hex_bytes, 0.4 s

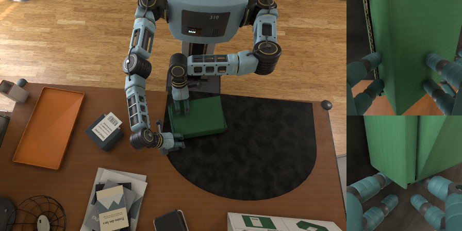R 8 935 210, 61 79 10, 78 -62 13, 16, tips 19 -16 131, 19 16 131, -19 16 131, -19 -16 131. L 18 873 355, 5 93 -35, 13 -36 -92, 49, tips 18 32 131, 19 -33 131, -19 -33 131, -19 33 131. Base. Camera 980, -2 94 34, 100 2 0

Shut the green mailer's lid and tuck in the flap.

800800800800800800DA88008008008008008008008008008008008007FB79783CB637F37EF8EF80680F8018007DE8018007DD803800820806800800800
